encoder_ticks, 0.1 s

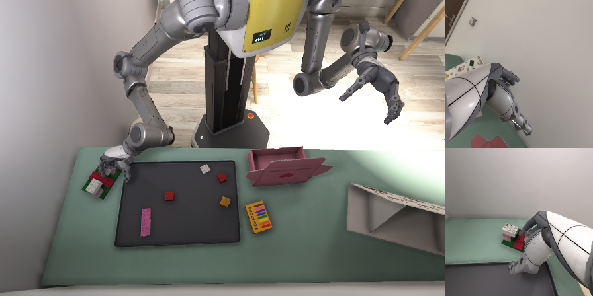R joints -31 38 11 121 -6 -101 143, 242 -682 87, 36 -36 -86, -71 -70 -1, 46, tips 12 9 133, 17 95 135, 7 47 80, -11 43 71. L joints 20 -7 2 144 -162 82 -113, 525 15 440, 47 -86 -20, -88 -46 -10, 104, tips 9 10 133, 25 -112 135, 6 -113 135, -11 -113 131. Torso joints 778. Base. Camera 677 -520 943, -38 25 -89, 47 88 5
1698,2475,2177,3429,1985,902,3674,46,12,9,133,17,95,135,7,47,80,-11,43,71,2277,1971,2075,3685,205,2975,767,104,9,10,133,25,-112,135,6,-113,135,-11,-113,131,778,0,0,2048

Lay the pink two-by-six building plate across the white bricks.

1744,2496,2132,3401,1982,929,3654,33,15,19,122,17,85,125,7,47,80,-11,43,71,2278,1971,2076,3686,206,2976,767,104,9,10,133,25,-112,135,6,-113,135,-11,-113,131,778,0,0,2048
